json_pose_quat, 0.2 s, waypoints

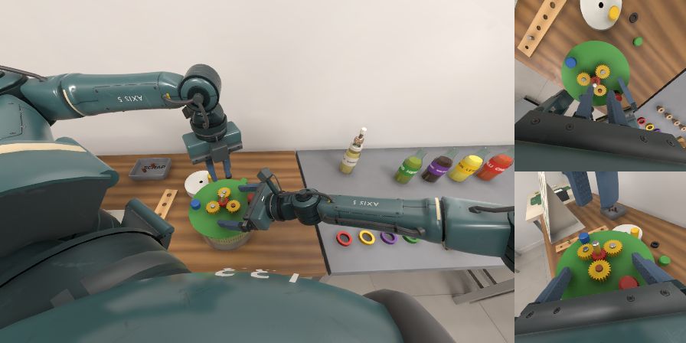R 308 268 973, -19 87 -46, 98 22 2, 110. L 315 305 1068, 1 -1 -100, 89 -47 1, 24. Base. Head 34 46. Camera 96 45 1412, 58 39 -72, 56 -83 0
{"right": {"position": [0.308, 0.268, 0.973], "rotation": [0.402, -0.530, -0.669, -0.330], "gripper": 0.110}, "left": {"position": [0.315, 0.305, 1.068], "rotation": [0.006, 0.856, 0.517, 0.003], "gripper": 0.024}, "base": [0.000, 0.000, 0.000], "head": [0.600, 0.799]}

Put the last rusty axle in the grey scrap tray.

{"right": {"position": [0.308, 0.268, 0.974], "rotation": [0.407, -0.530, -0.666, -0.331]}, "left": {"position": [0.310, 0.277, 1.048], "rotation": [0.005, 0.815, 0.579, 0.000]}, "base": [0.000, 0.000, -0.001]}
